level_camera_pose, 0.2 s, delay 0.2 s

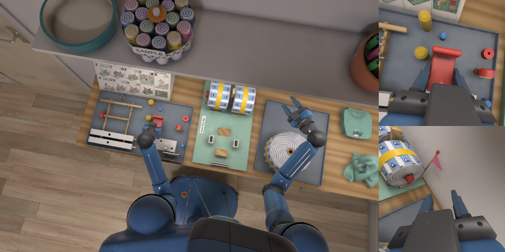R 482 1083 359, -28 43 86, 49 -70 51, 46. L -179 1253 282, 10 87 49, 98 -1 -19, 55. Base. Camera 1312, 0 98 22, 100 0 0
R621771340472543586549430551046 L455813320510587549598499481055 B500500500

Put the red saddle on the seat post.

L462802323510587549598499481045
